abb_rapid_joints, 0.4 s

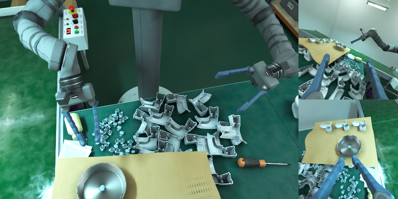R joints 67 26 -61 88 -153 83 7, 714 -60 241, 57 31 -77, 42 -91 -5, 26. L joints -15 50 20 103 -67 70 -83, 479 362 252, 56 -82 -8, -79 -56 24, 124. Camera 980 165 872, -57 -9 -82, -16 99 0
T_ROB_R: MoveAbsJ [67.3,26.3,-61.2,88.5,-152.7,83.2,6.5], vmax, fine, tool0;
T_ROB_R: g_MoveTo 25.6;
T_ROB_L: MoveAbsJ [-15.2,50.4,20.1,103.3,-66.8,69.5,-82.6], vmax, fine, tool0;
T_ROB_L: g_MoveTo 124.0;

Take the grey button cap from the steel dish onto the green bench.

T_ROB_R: MoveAbsJ [78.4,6.9,-80.1,52.3,-147.0,66.7,17.7], vmax, fine, tool0;
